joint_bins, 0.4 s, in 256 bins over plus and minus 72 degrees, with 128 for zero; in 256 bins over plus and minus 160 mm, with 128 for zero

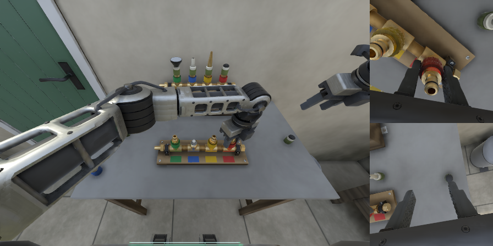R joints 76 86 -67 111 -96 80 25, 427 -415 223, 34 0 -94, 0 -100 0, 54. L joints 76 -19 -91 62 -103 87 106, 380 -174 82, 0 0 -100, 43 -91 0, 34. Torso joints 475. Base. Head 0 49. Camera 118 0 495, 66 0 -75, 0 -100 0

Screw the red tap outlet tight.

128 128 128 128 128 128 128 124 130 128 126 128 131 126 41 0 129 128 128 128 128 128
